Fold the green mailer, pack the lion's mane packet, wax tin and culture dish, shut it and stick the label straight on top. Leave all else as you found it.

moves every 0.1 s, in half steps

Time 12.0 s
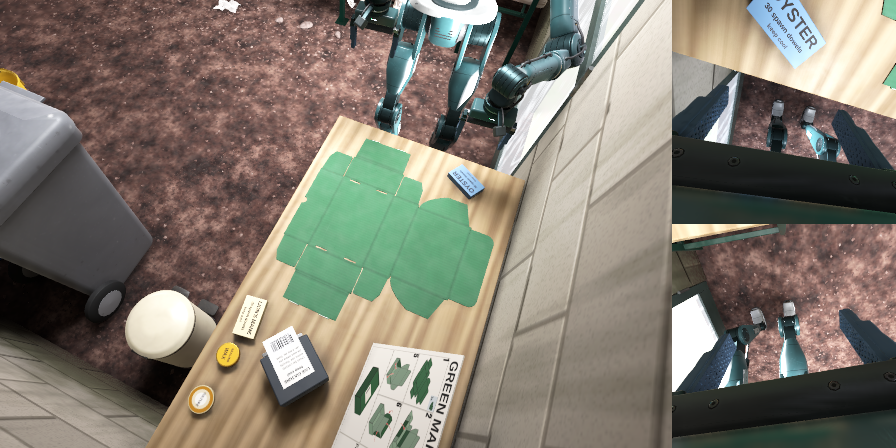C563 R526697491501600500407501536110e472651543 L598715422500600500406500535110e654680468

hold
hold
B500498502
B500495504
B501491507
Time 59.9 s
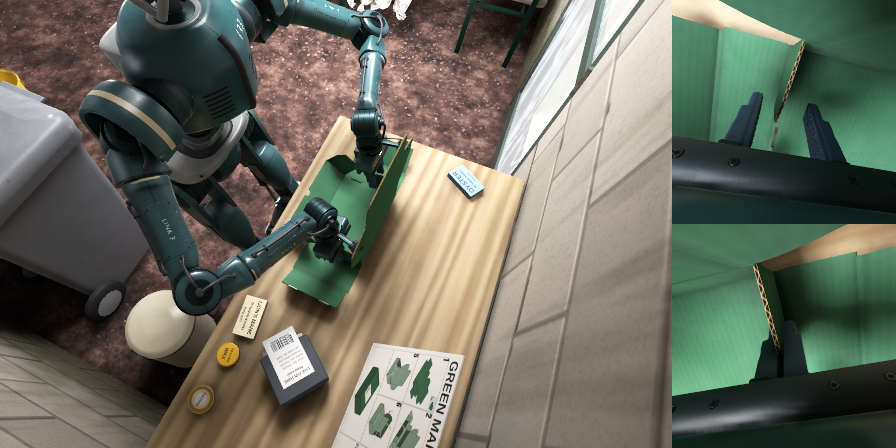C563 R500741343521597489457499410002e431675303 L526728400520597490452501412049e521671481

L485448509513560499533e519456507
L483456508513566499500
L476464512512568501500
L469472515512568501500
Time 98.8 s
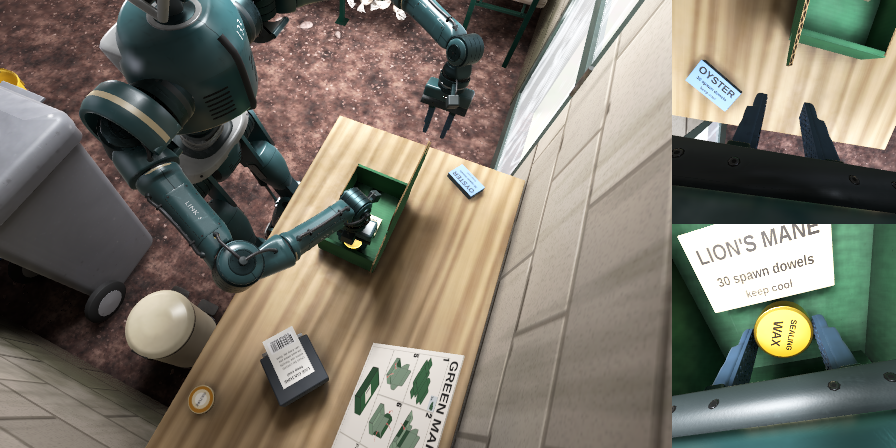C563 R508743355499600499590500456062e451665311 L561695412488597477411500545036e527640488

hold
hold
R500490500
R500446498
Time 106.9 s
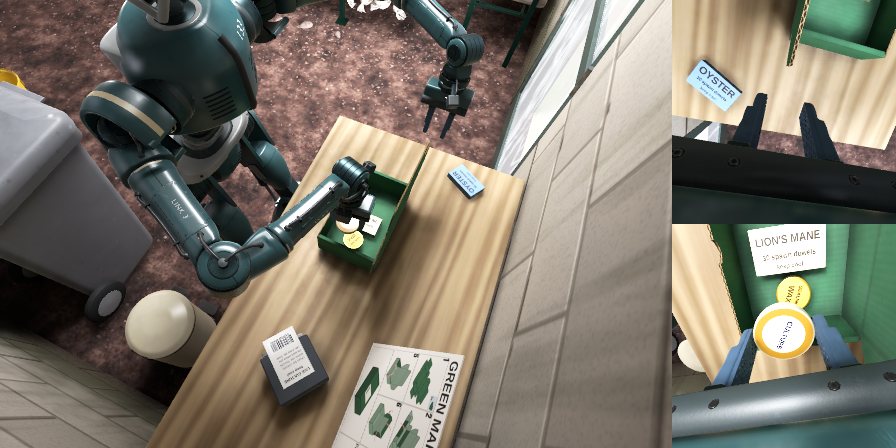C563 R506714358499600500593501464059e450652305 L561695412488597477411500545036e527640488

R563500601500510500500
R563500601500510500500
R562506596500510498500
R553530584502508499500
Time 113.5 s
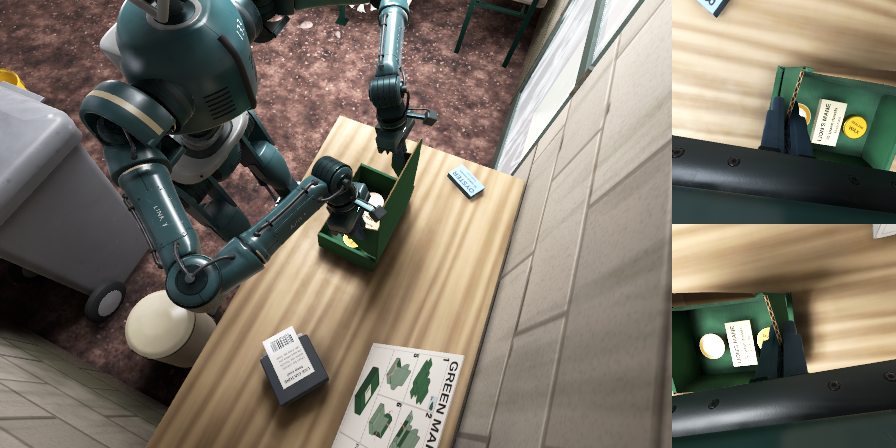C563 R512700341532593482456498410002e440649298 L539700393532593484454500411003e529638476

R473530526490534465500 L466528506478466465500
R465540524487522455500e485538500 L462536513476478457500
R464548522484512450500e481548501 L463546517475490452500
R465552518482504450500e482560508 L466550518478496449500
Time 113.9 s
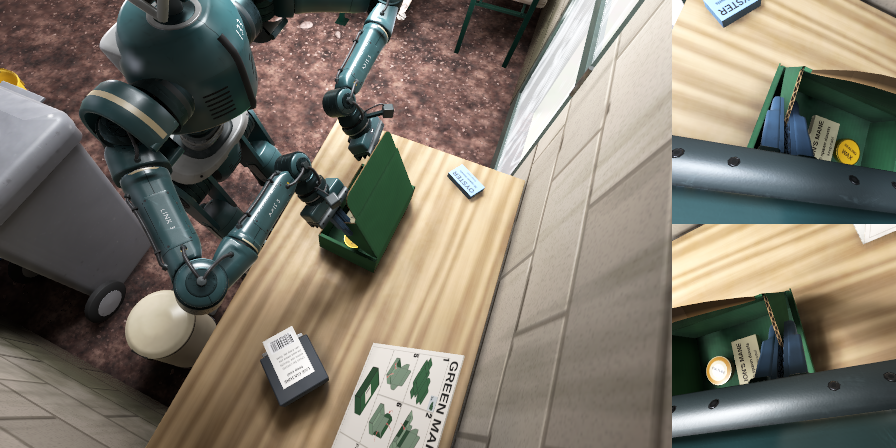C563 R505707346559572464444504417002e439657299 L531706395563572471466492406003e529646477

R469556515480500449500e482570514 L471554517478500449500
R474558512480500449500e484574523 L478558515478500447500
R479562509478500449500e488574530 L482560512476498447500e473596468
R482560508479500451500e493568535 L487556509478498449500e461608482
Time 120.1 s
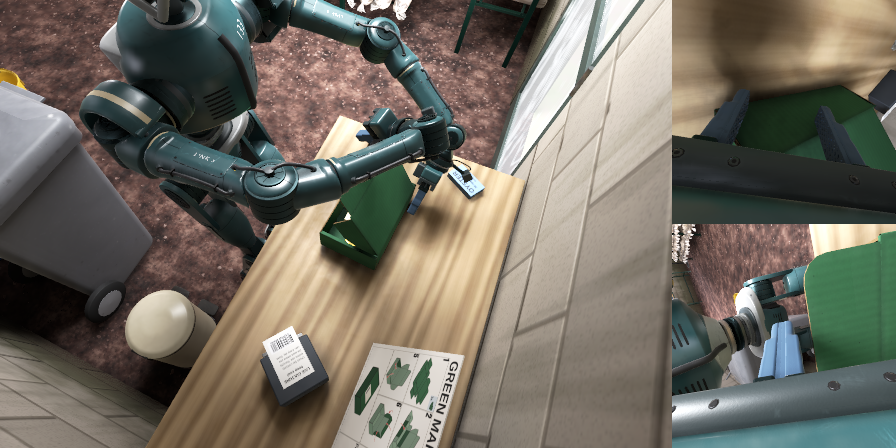C563 R511672391447565554560574469000e472631331 L550733377462576447465435432071e525661458

R512504509500506498500 L487500511500504500500
R508518510 L491500510
R499534506 L497500505
R488544507497500495500
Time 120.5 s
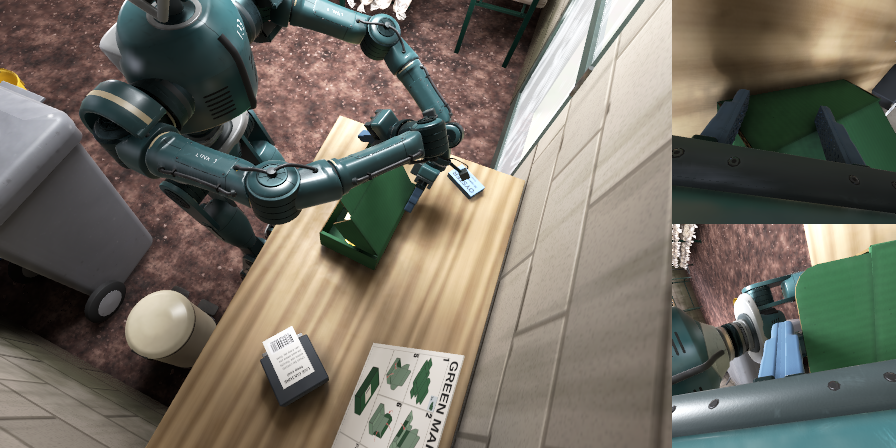C563 R512676393449566555559574468000e472633332 L548732378461576448463435433071e526660460

R482544508492500490500
R476544512490500483500e484490473
R479548511489500479500
R483554508489500479500
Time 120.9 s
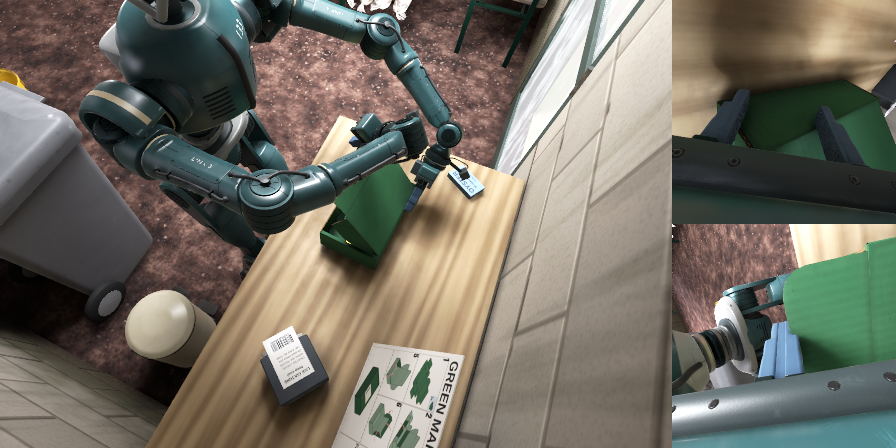C563 R507684396456574551567565464000e469633327 L548732378461576448463435433071e526660460

R491556504488502481500
R501564496487502478500
R513566489487502478500
R520568485487502478500e499502498
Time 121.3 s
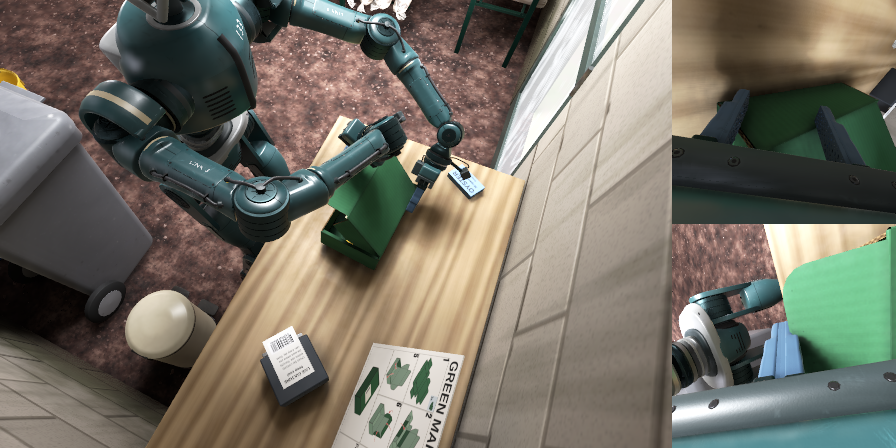C563 R506695397468583545576551459000e468633324 L549732378462576447464435432071e526660460

R525564484487500478500
R527562482487500478500
R525556484487500478500
R496534499488500476500
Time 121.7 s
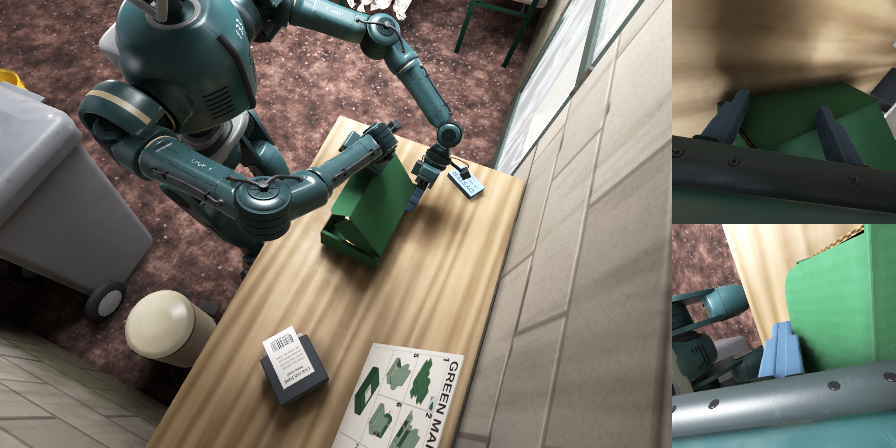C563 R509706395482592536582534455000e468633325 L549732378463576447464436432070e526660460

R463504517489500479500e489452493
R438462532491500479500
R431432534489500477500
R453412523489500479500
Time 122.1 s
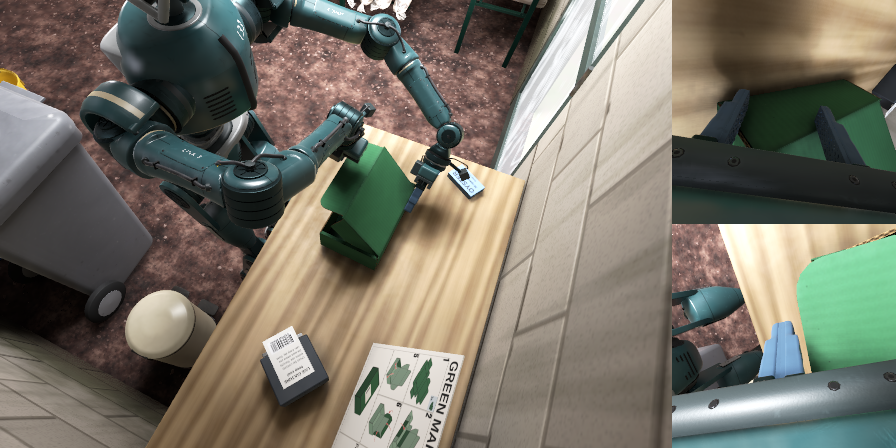C563 R499700400499596527587514452000e465618325 L548732378461576448464435433071e526660461

R486404507490500481540e471416507
R529410485490498481540
R560426468492498483540
R583456457493500488540
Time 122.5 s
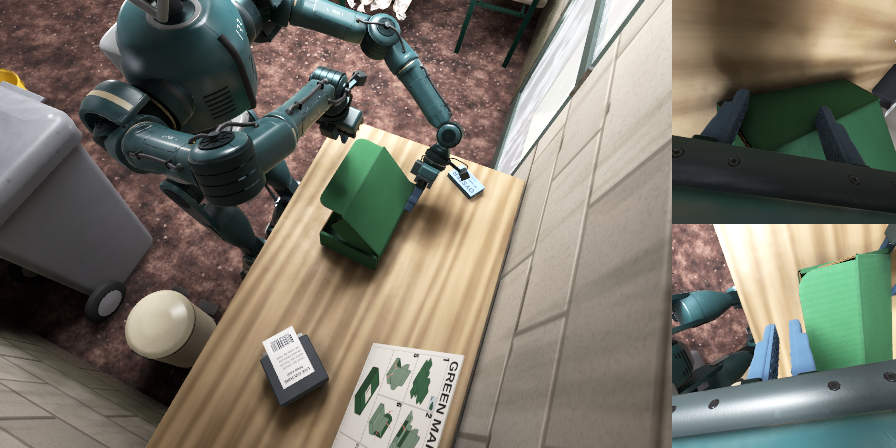C563 R503682398513597520588498452017e460605325 L548732378461576448464435433071e526660460

R593482451494500490540e504510499
R592506453497500495540e514524503
R582518455499500498540e518532503
R551516472500500498540
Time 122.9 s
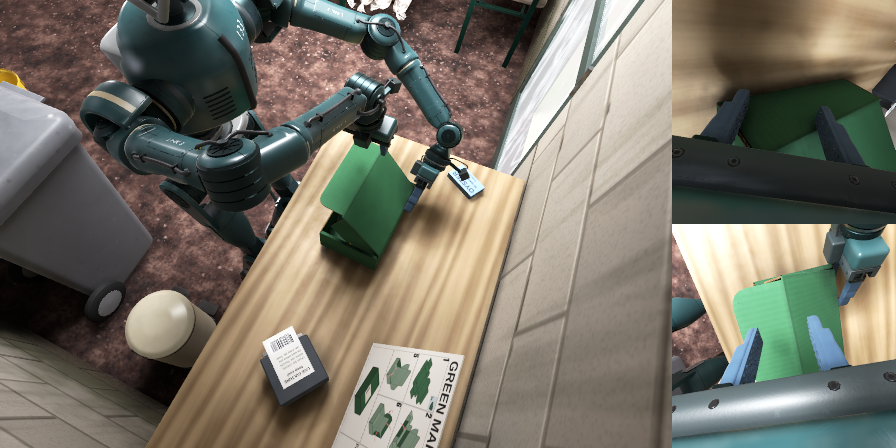C563 R522681388516597518588494452053e462610325 L548732378461576448464435433071e526660461

R519506490
hold
hold
hold
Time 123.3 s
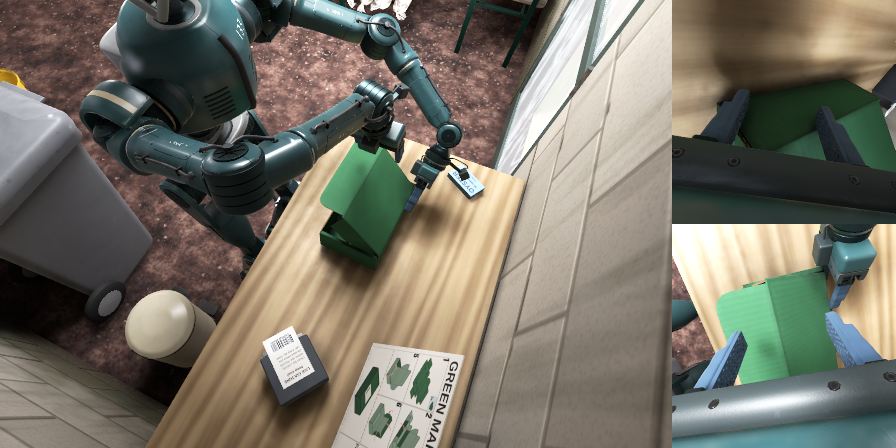C563 R524682387517597518588493452084e463611325 L548732378461576448464435433071e526660460

hold
hold
L498498500
hold
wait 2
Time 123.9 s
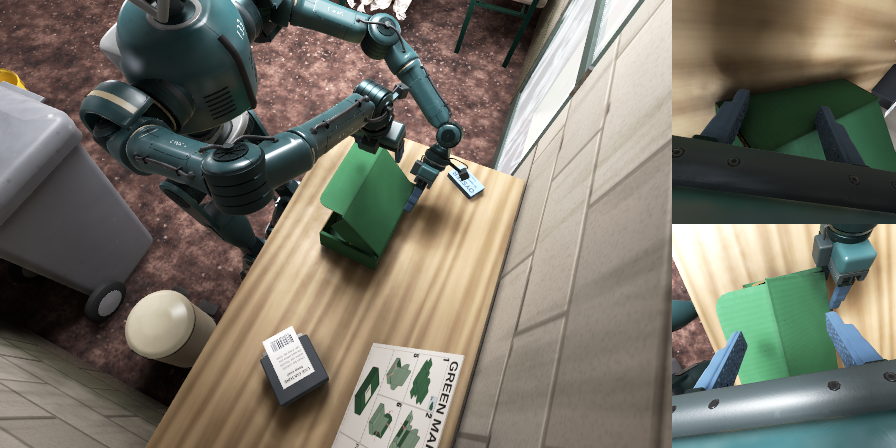C563 R524682387517597518588493452084e463611325 L548732378461576448464435433071e526660461

R496538501498500500500
R491576502497500497500
R489592503493500488500e512518509
R488584505490500481500e512502518
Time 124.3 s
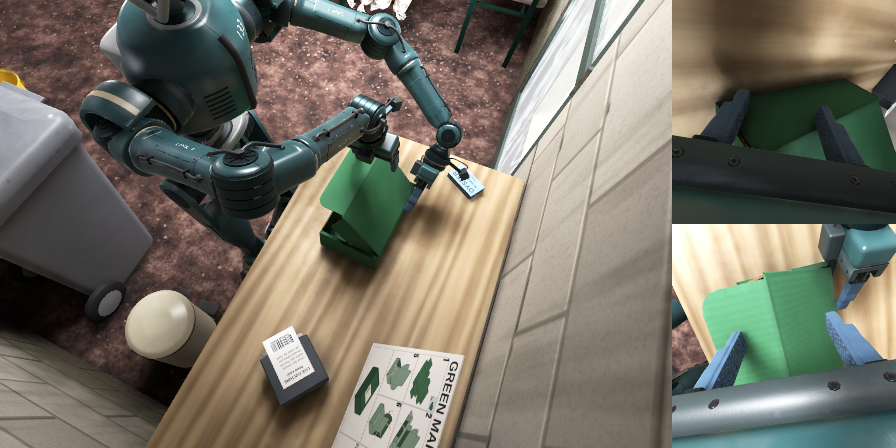C563 R523692387519597516587491452084e465615326 L548732378461576448464435433071e526660461

R493574502490500481500
R501570496491500485500
R508562492493500488500
R508556492494500490500
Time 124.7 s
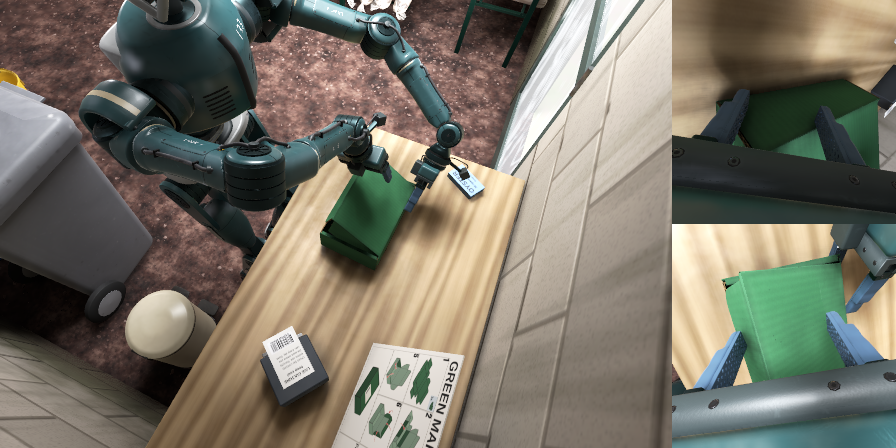C563 R522709387532594510586476454085e468617329 L548732378461576448464435433071e526660461

R505550495493500488500
R500544498493502488500e513514520
R496532501497502495500
R493520502502500507500
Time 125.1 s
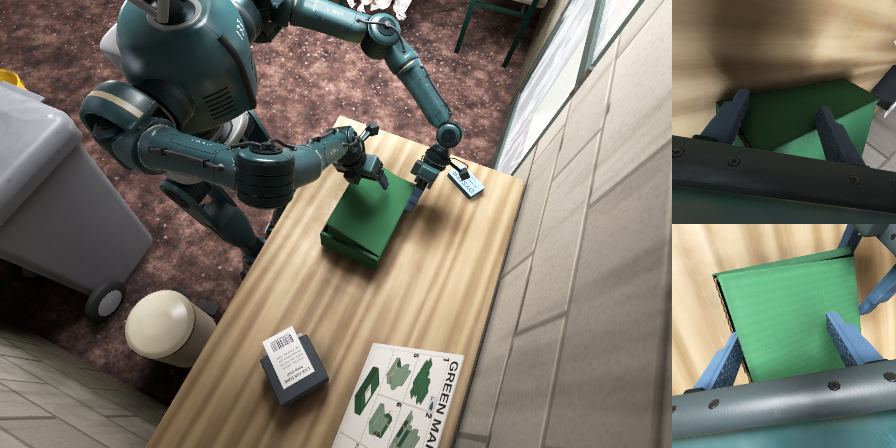C563 R521717388537593508584471454085e470621332 L548732378461576448464435433071e526660461

R491514504508500518500 L500500500
R491512504514502526500 L502502499
R493514504517502531500 L508502494
R490516506516500533500 L513500491
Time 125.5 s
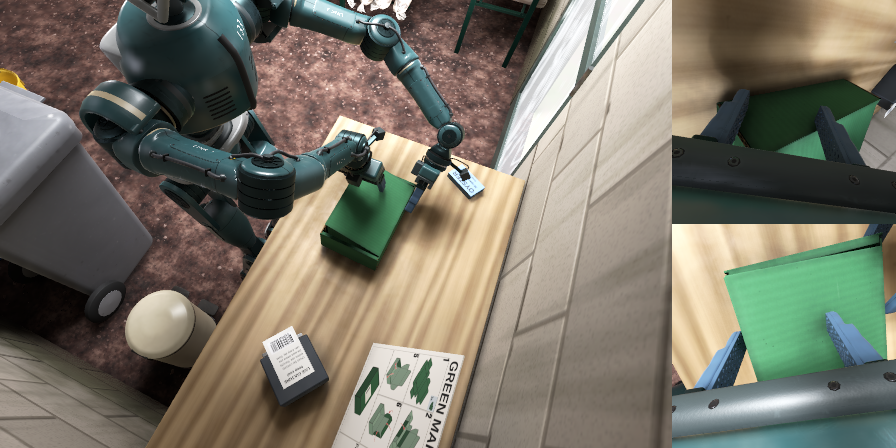C563 R519720389523596515587486452084e470626329 L548732378461576448463435433071e526661459

R490524506516500533500 L510500494
R493526504517500529500e500554492
R493520504512500519500
hold
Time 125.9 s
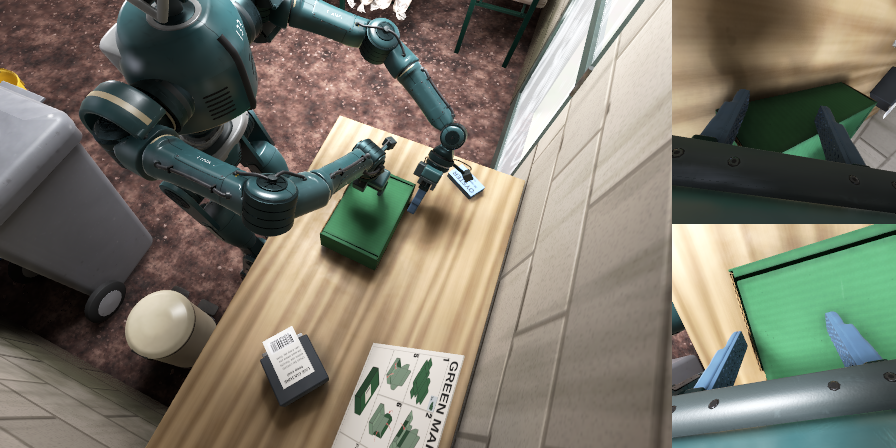C563 R517723390504597526587510452084e470634327 L550732377461576448463435433071e525661457

hold
hold
hold
L502500499
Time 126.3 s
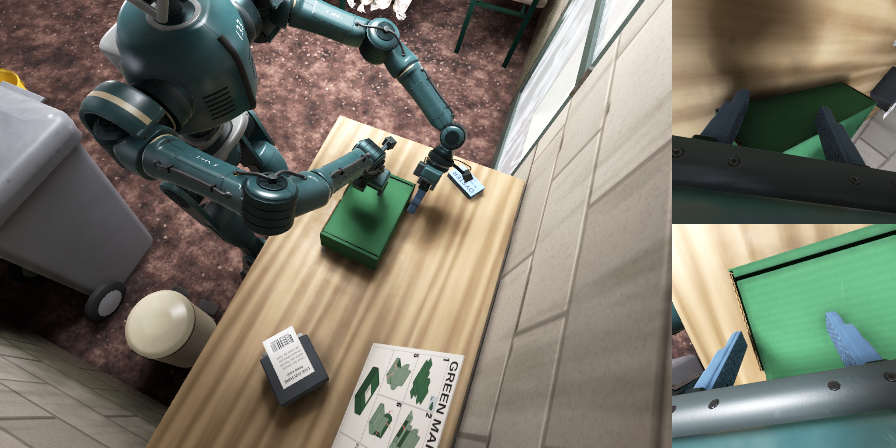C563 R517723390504597525587509452084e470634327 L550732377461576448463435433071e525661457

L504500499
hold
hold
hold
R493480502501498502500
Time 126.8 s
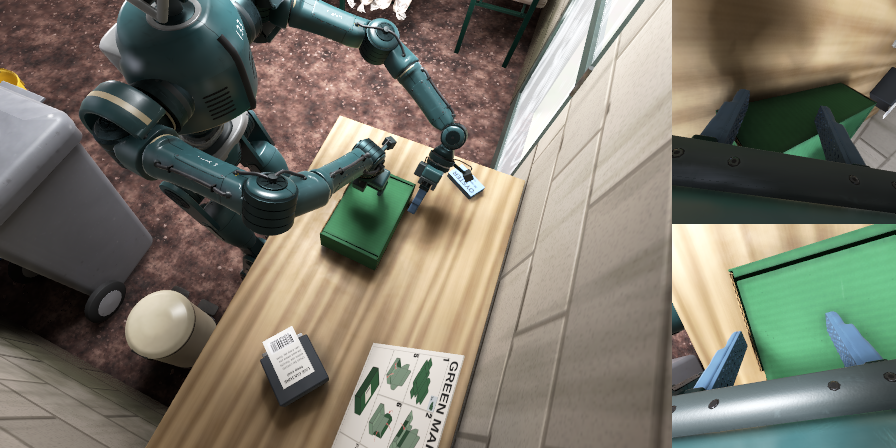C563 R517723390504597525587509452084e470634327 L550732377461576448463435433071e525661457

R490454498496498501460
R489458468474508497460
R480484439449520497460e509416546
R477500420436528498460
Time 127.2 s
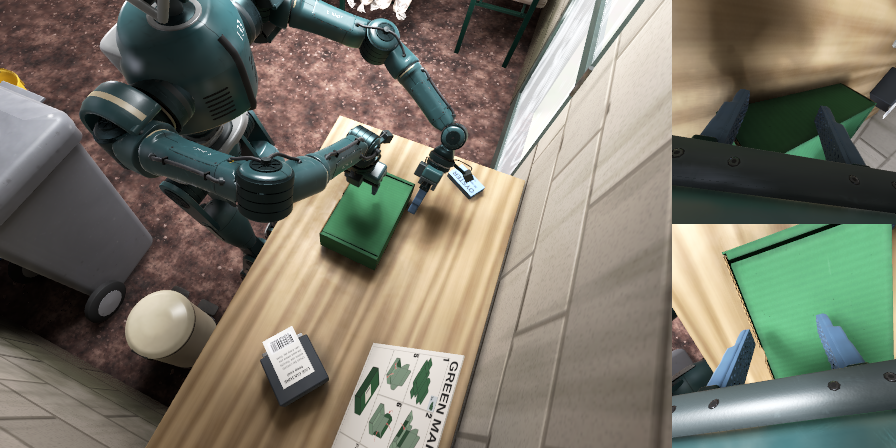C563 R515717385506599512585501448066e470622331 L550732377461576448464435433071e525661457

R477500414435532498500e514452559
R474498409435536496500e513490538 L500502500
R472496406437538490500e512518518 L500494498505500497464
R471496402440540483500e508536494 L506458500522500487500e516442496
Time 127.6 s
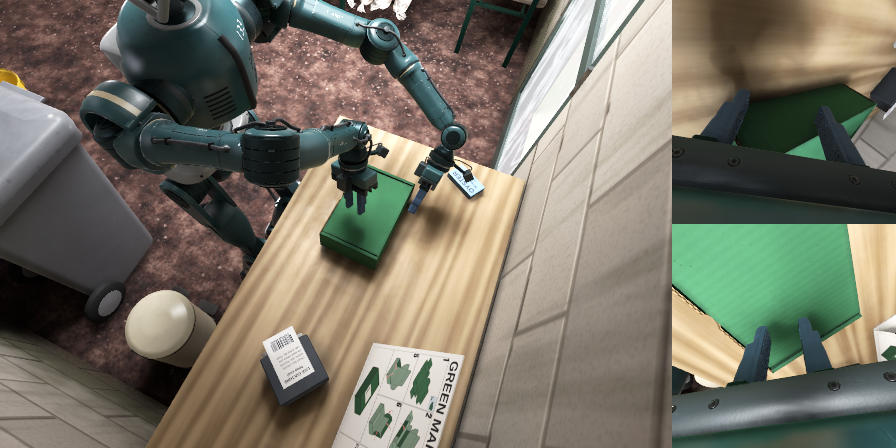C563 R510716365506591459568466435030e473618339 L550732377461577449463436432070e525660457

R471494396445538474500e502544476 L510420501541500475500e523394483
R469492389450530460500e493540463 L495400503553500470500
R469492387455516451500e484534450 L468408504557498469500
R473492388456498445500e483526454 L443418506558498467500
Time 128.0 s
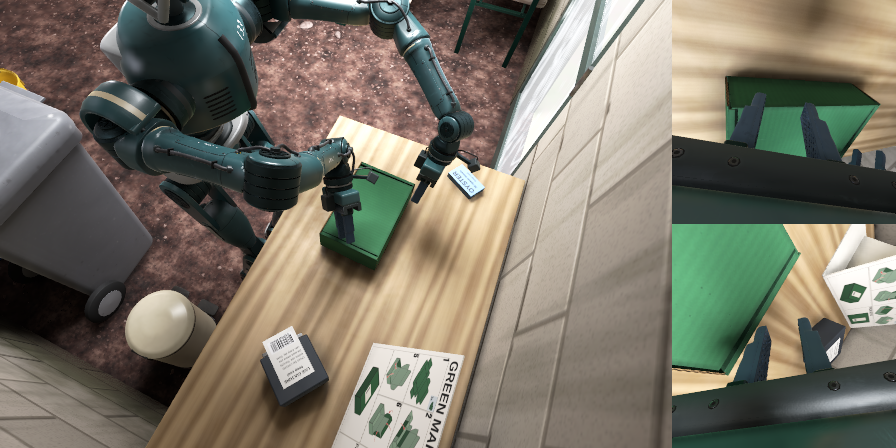C563 R503714342516567427539428443030e471626332 L549714377479595479454471416035e528636452

R473490394460486446500e482516458 L430432507553498470500
R468492397470480457500e468520440 L453460507534498482500
R460494399480482472500e444532413 L483486504
R433498413489490487500e424534400
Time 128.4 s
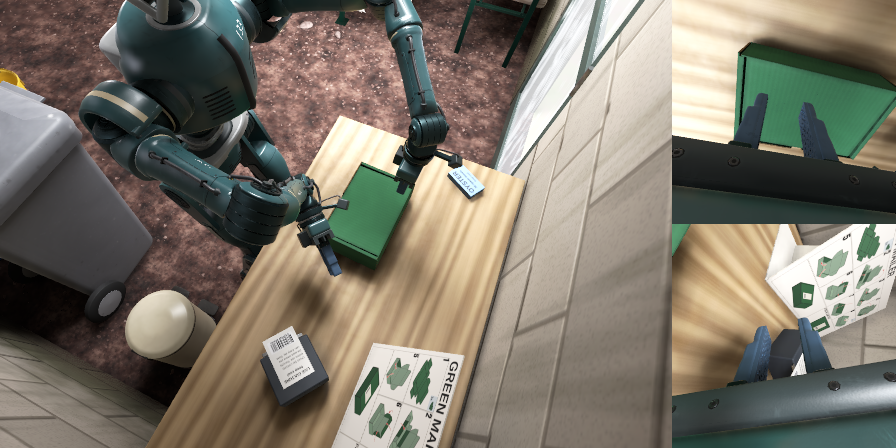C563 R497712322540542418520409464030e464631318 L539705379494600504452500412035e524622444

R405500428e401540394
R385502442e378548395 Le500502498
R381504449e355554403
R382504451e329556417
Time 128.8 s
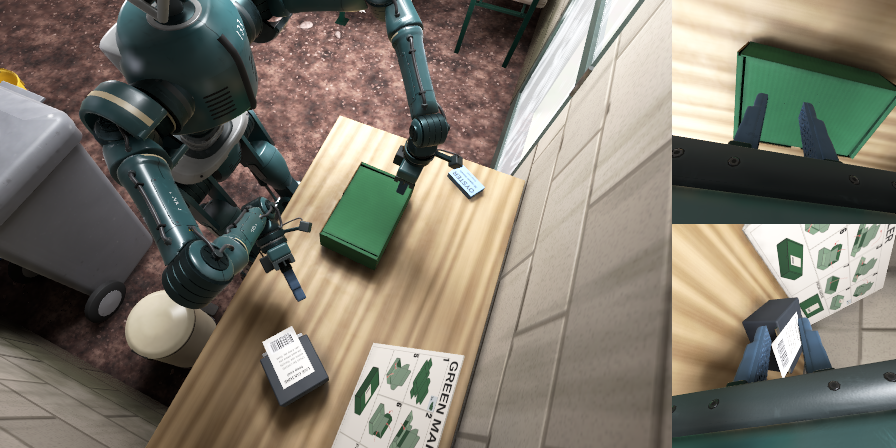C563 R474712307543538418519408467030e439641297 L539705379493600504453500412035e524622444

R388502455499500498500e322542438
R429498472e380522469
R474498489
hold
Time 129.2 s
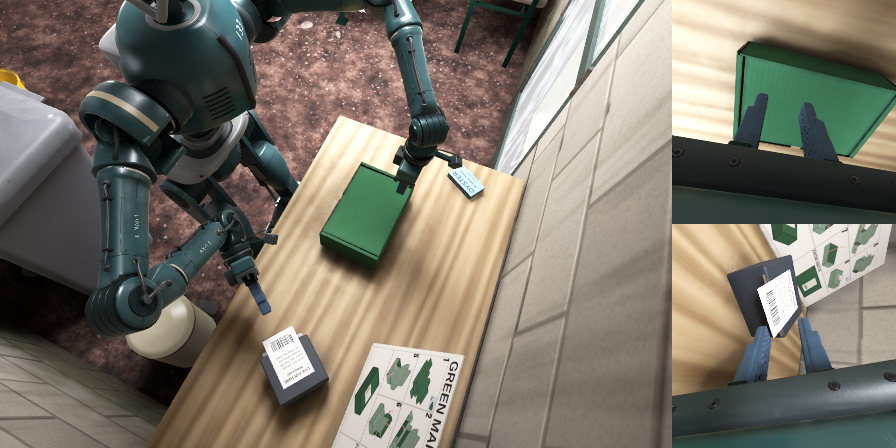C563 R457713300544537418518407467030e414646289 L539705379493600504453500412035e524622444

hold
hold
hold
L498500500
hold
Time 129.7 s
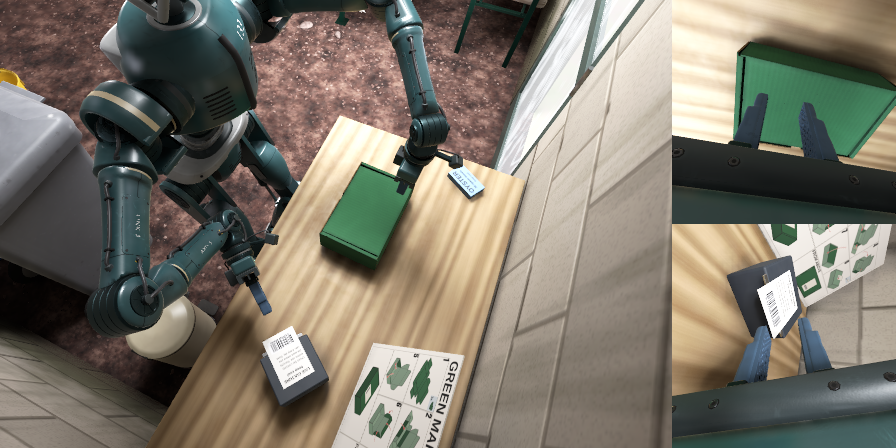C563 R458713300544537418518407467030e414646289 L539705379493600504453500412035e524622444

hold
hold
R504518491491500496500e507524504
R506538483480500489500e516550508 L500500502
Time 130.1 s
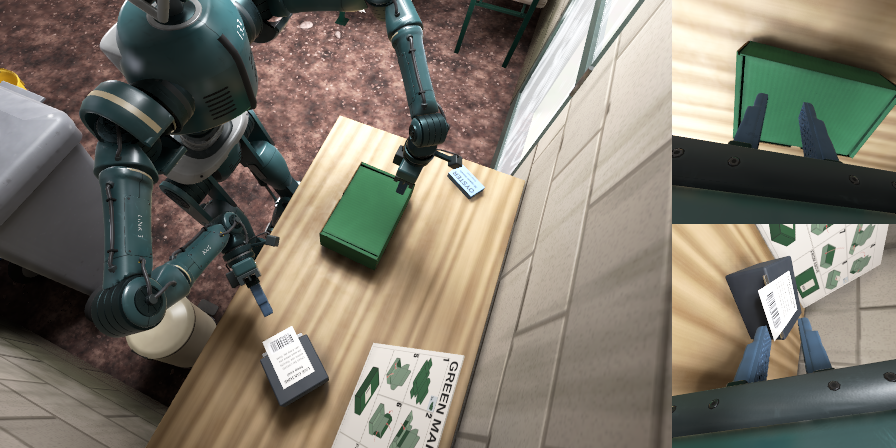C563 R458715299544532416516405472030e415648289 L539705379493600503453500412035e524622444

R507548481475498485500e513570516
R509542482477498486500e494568515 L500500500
R514530469480500489500e473552510
R522516456485500492500e468526502
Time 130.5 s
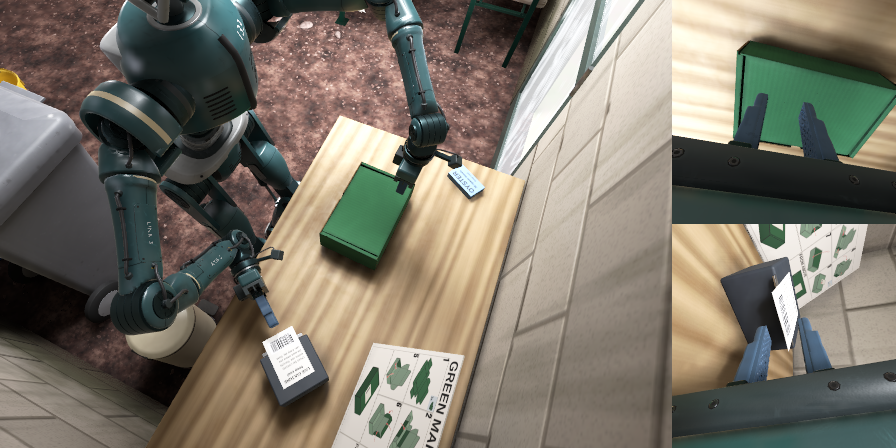C563 R461723293547514413507401488030e414661292 L539705379493600503453500412035e524622445

R524506455e469506498
R522500464e472498497
R511500480
hold
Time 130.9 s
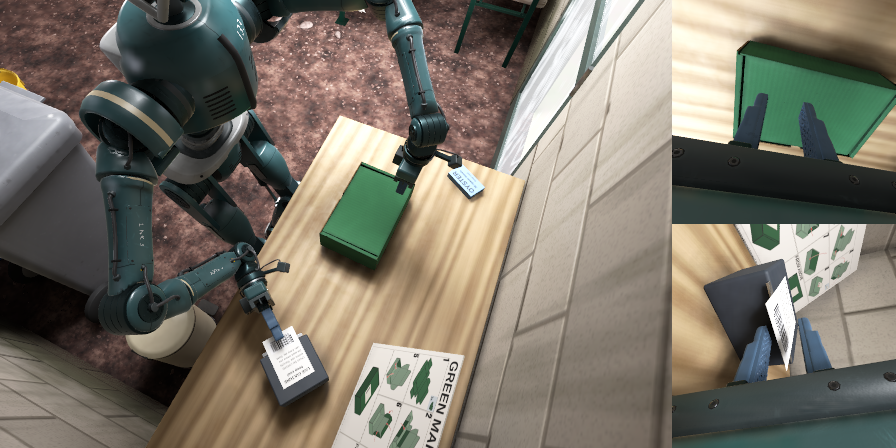C563 R464723287547513413506401489030e409662292 L539705379493600503453500412035e524622445

hold
R500500502500500500470
hold
R500500500
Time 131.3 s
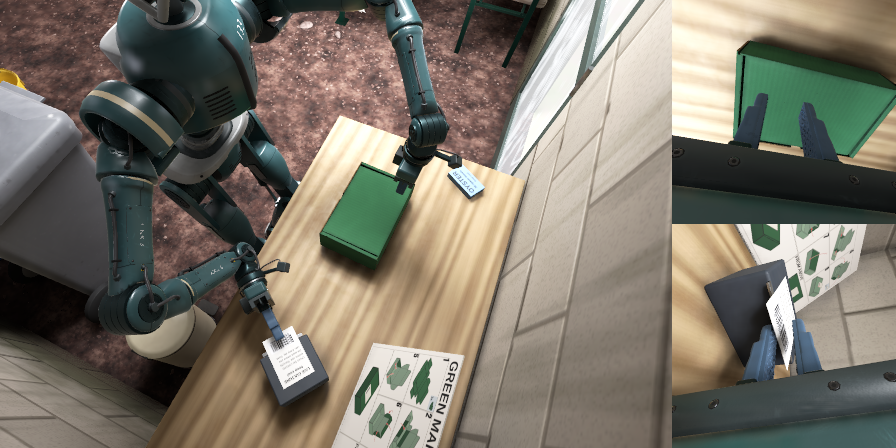C563 R464723287547513413506401489019e409662292 L539705379493600504453500412035e524622445

hold
hold
hold
hold
hold
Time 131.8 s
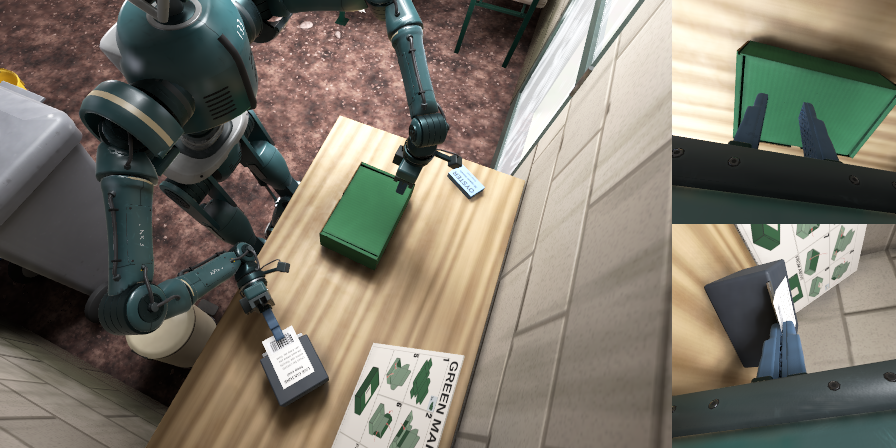C563 R464723287547513413507401489000e409662292 L539705379493600504453500412035e524622445

R496490507
R492478515e482498497
R491458518e462492494
R492438516502498500500e446484494
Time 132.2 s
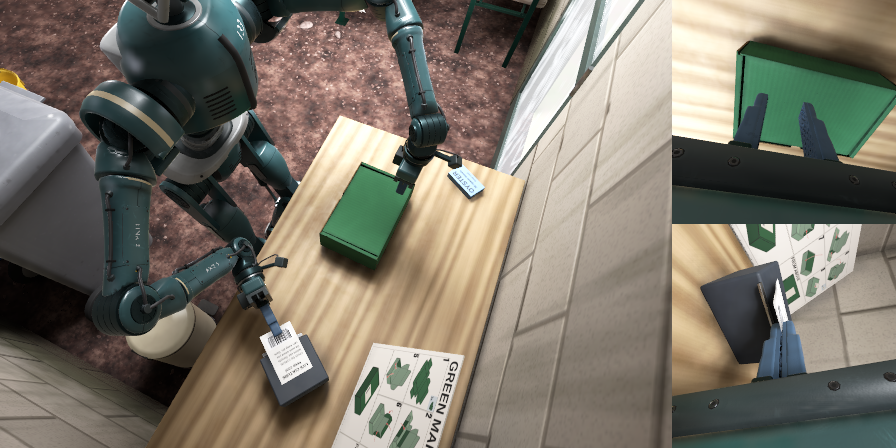C563 R463720289547513413507401489000e405661291 L539705379493600504453500412035e524622445

R502416517502494500500e438474492
R512408524500492500500e452474494
R530434551500488500500e502496499
R548470580500484500500
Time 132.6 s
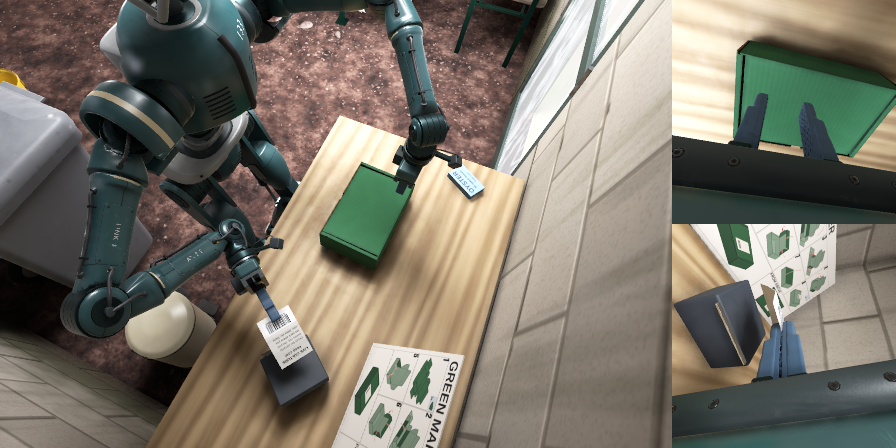C563 R465703296552515416508401488000e398657290 L539705379493600504453500412035e524622445

R556498597500480500500e568552515
R557506599500480500500e563566527
R557510601500480500500e553576536
R557508601500480500500e544580544
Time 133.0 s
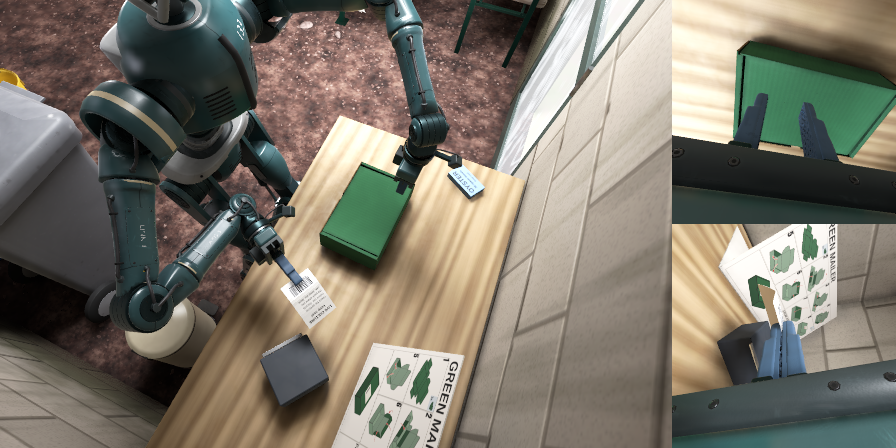C563 R477703317563515424510401488000e411670295 L539705379493600504453500412035e524622445

R557508601500480500500e534582552
R555506599500482500500e528582559
R555508599502482500500e523578564
R555508599502480500500e518574568
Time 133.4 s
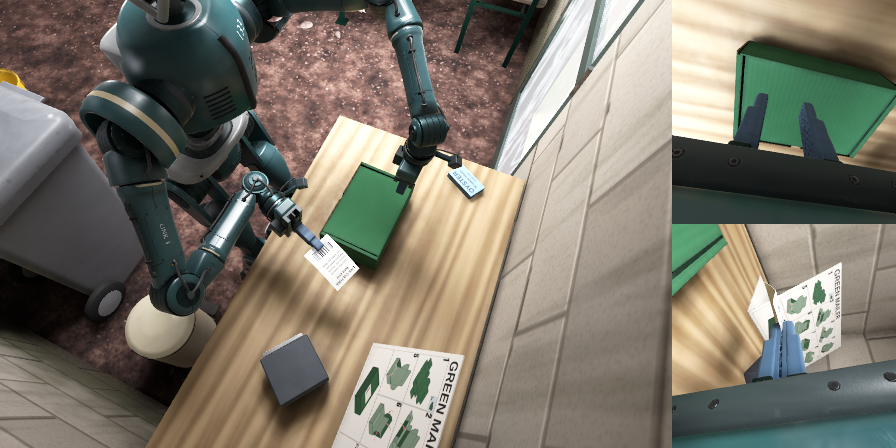C563 R489705338572517433513401489000e417688307 L539705379493600504453500412035e524622445

R555506601500480500500e514572576
R555506601500480500500e522560576
R555508601500480500500
R555510599502480500500
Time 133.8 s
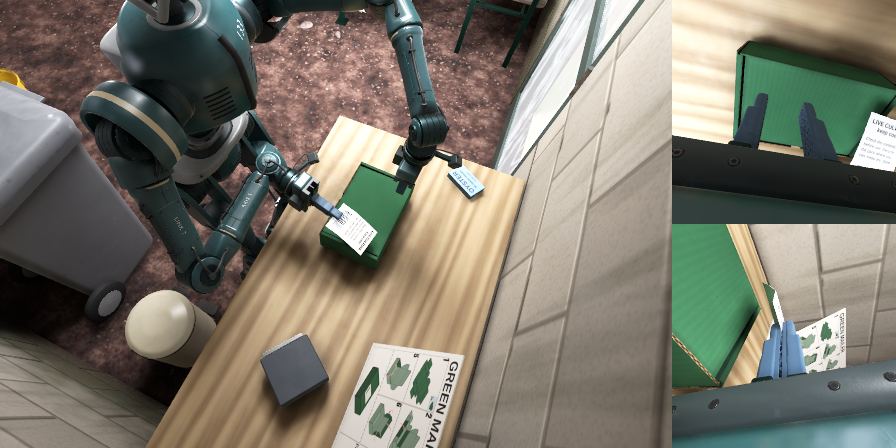C563 R501707359580517443515402490000e423700323 L539705379493600504453500412035e524622445

R555510601502480500500
R550508595502482500500e552510557
R530504559500488502500
hold
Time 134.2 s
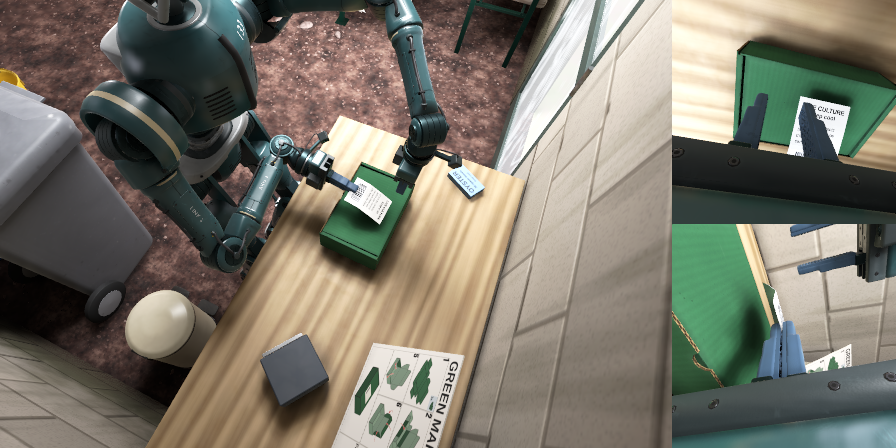C563 R511708377586518453516402492000e433703334 L539705379493600503453500412035e524622445

R500500500
hold
R502504500 L497502497
R505524497500500498500 L478512482
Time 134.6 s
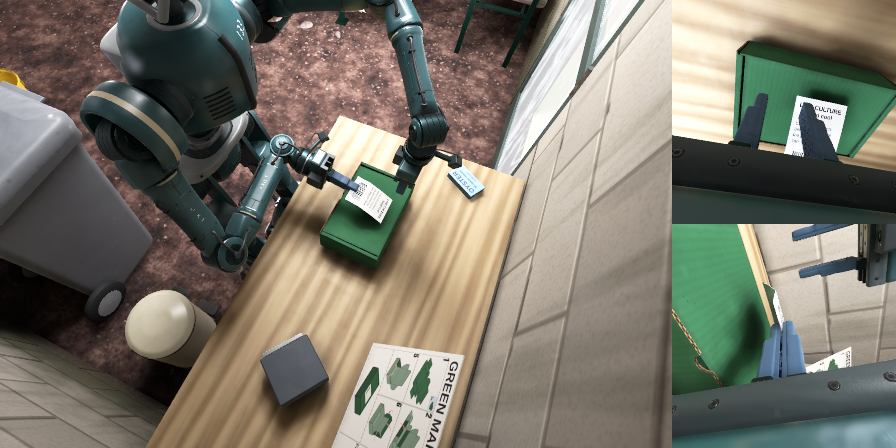C563 R511709377587519453517402492000e433703334 L539705379493600503453500412035e524622444

R510544494 L456522464500500498500
R505548495 L443528455
R498542500 L447530458
R493536504 L466544473
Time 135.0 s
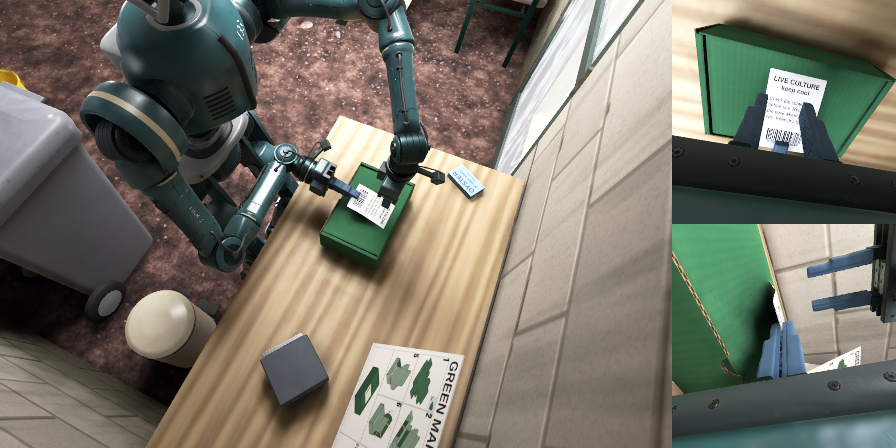C563 R512716377587518453516402492000e430704335 L530709371494600504453500412035e522625437

R492530506 L488554491
R495520505 L500556500
R495512503 L501548502
L500538500e498518493
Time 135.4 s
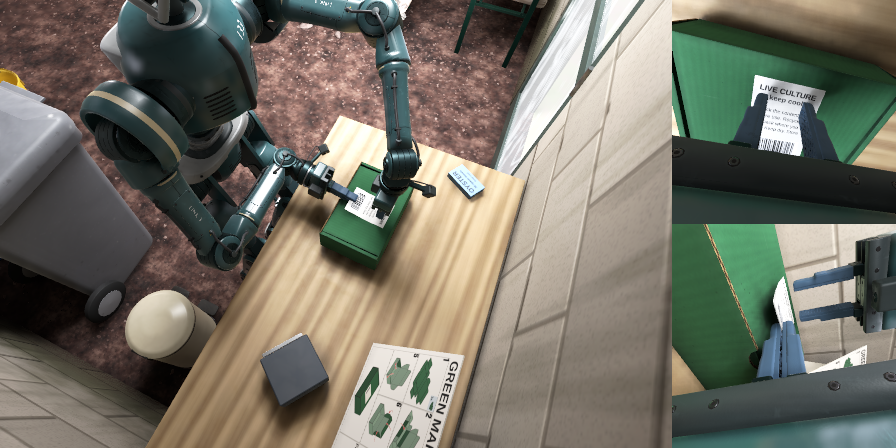C563 R510722378587518454516402492000e429705336 L527721369494600504453500412035e521632434

R500502500 L500530500e496512491
L500516500
L500512500
hold
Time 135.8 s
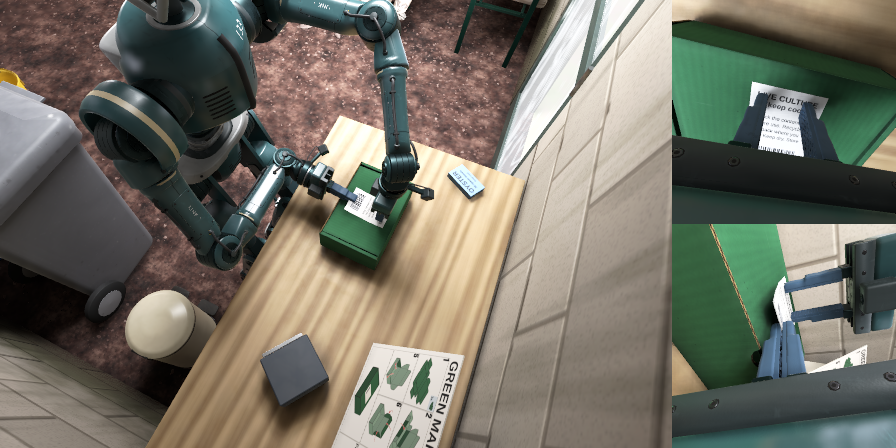C563 R510722378587518454516402492000e429705336 L527724369494600503453500412035e521633433

hold
R500494500500500500524
R500488500
R498486500
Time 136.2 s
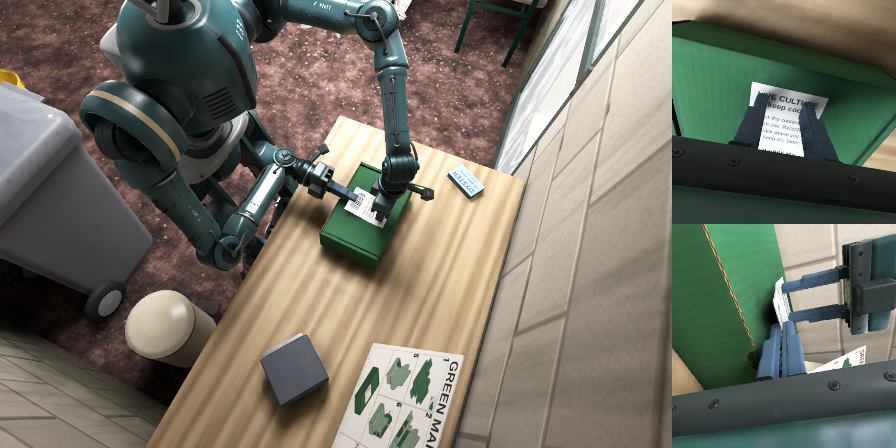C563 R510721377587517453516402492000e429705336 L527724369494600503453500412035e521633433

R496486501502498500500
R490490506502494500500
R488496507500488500500e495490478
R483500508498478500500
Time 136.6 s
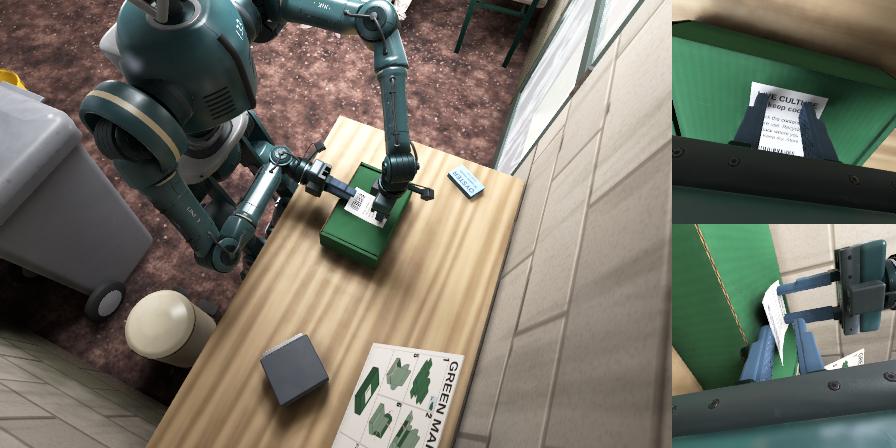C563 R509719379589518458516402493024e428704334 L527724369494600503453500412035e521633433

R476500506498472500500
R469500490500468500500
R472498474500468502500
R481498477500480502500
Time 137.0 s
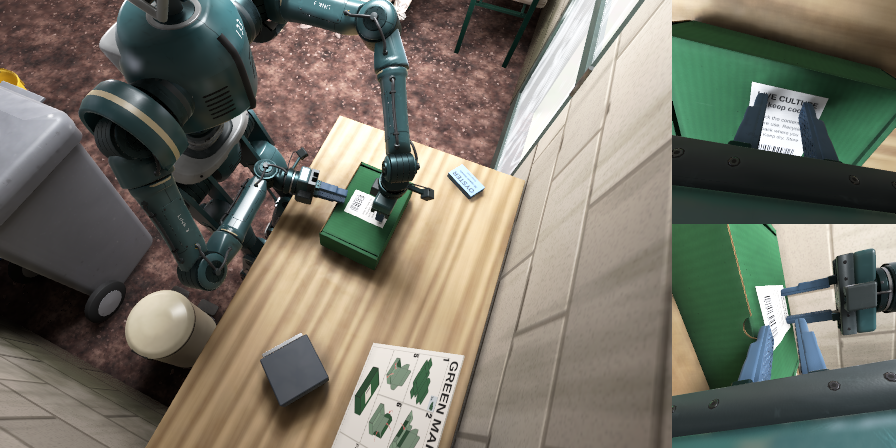C563 R503719377596518478518402497024e422698320 L527724369494600503453500412035e521633433

hold
hold
hold
hold
hold
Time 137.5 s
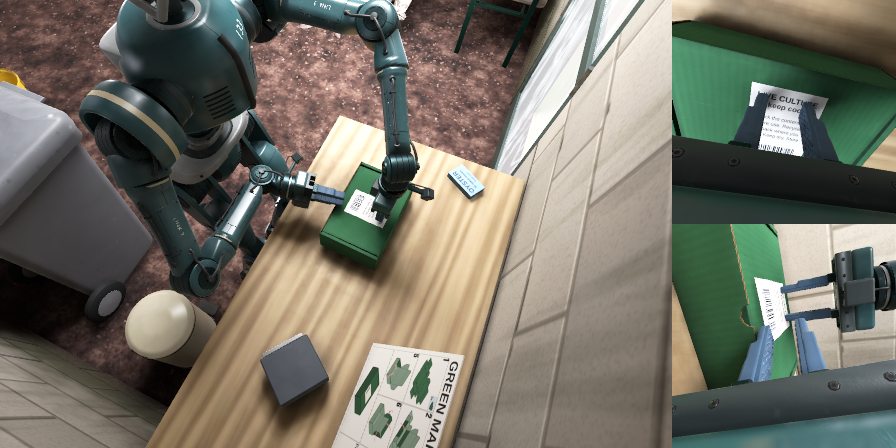C563 R502718376596518481518402498024e421697318 L527724369494600503453500412035e521633433

R503502497
hold
R503502497
hold
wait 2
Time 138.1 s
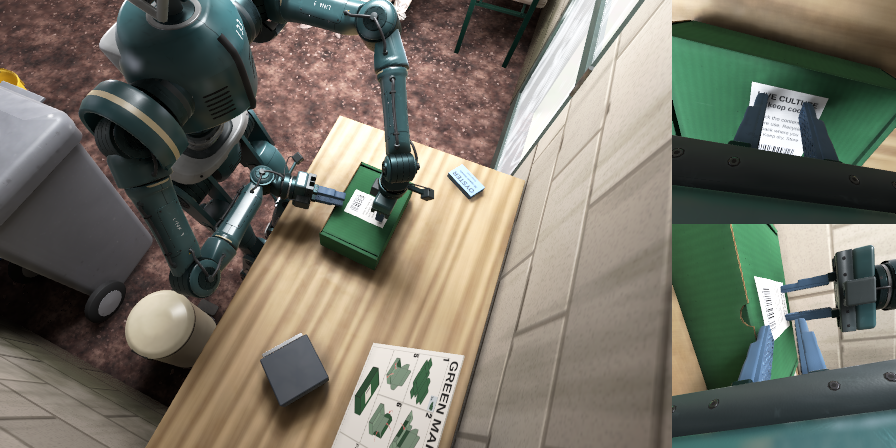C563 R502719375596518481518402498024e421696317 L527724369494600503453500412035e521633433

R487496464500484508500 L500492500
R471490427500470516500e444408395 L495474503
R464484406501468521500e430378387 L467472514
R468480407500474525500 L443486529
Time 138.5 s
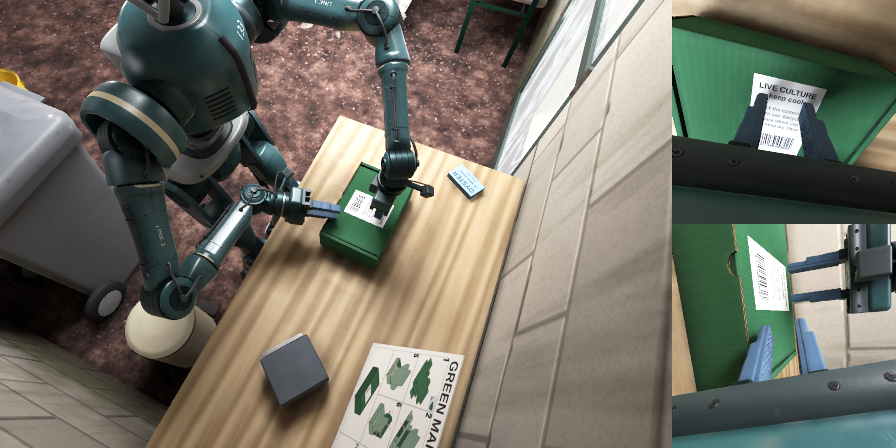C563 R498717363596528496528404501024e411681301 L524720370494600504453500412035e522629435

R474480409499480529500 L458514526
R479480406498484531500 L485534509
R482480402498488532500 L500534500
R482478411497488528540 L500520498
